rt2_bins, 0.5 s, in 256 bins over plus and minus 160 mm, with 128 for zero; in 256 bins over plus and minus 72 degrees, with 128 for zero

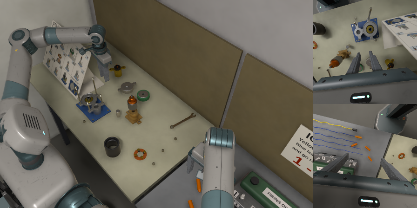R 424 -429 317, 0 0 -100, 0 100 0, 128. L 577 325 206, -1 0 -100, 15 99 0, 34. Base. Camera 11 -585 1202, 47 45 -76, 69 -72 1

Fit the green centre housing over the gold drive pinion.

0 128 128 128 128 128 128 0 193 86 76 128 128 124 188 128 128 128
